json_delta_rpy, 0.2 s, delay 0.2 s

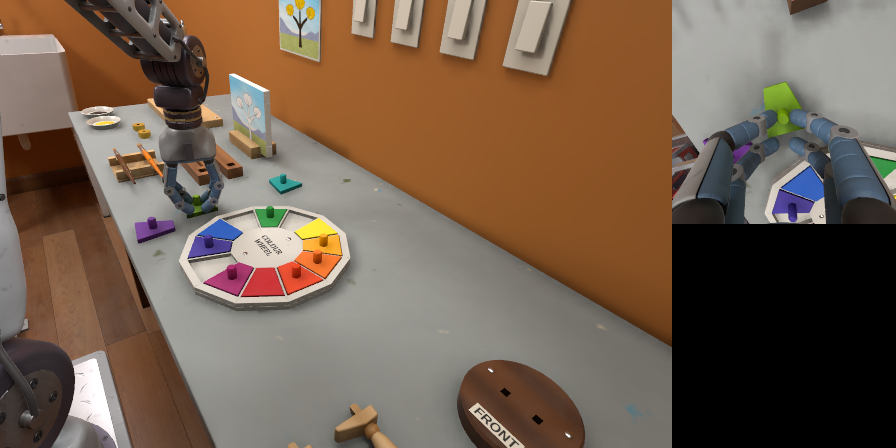R 633 332 826, 0 0 -100, 96 -27 0, 12, tips 18 -14 147, 18 14 147, -18 13 147, -18 -14 147. Camera 452 -352 1201, 51 68 -53, 82 -58 4

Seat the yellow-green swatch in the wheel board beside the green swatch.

{"arm": {"position": {"x": 0.0, "y": 0.0, "z": 6.0}, "grip": 0.00, "thumb": {"thumb_x": 0.0, "thumb_y": 3.3, "thumb_z": -1.0}, "index": {"index_x": 0.0, "index_y": -4.6, "index_z": -2.3}, "middle": {"middle_x": 0.0, "middle_y": -4.1, "middle_z": -1.8}, "ring": {"ring_x": 0.0, "ring_y": 4.1, "ring_z": -1.8}}}
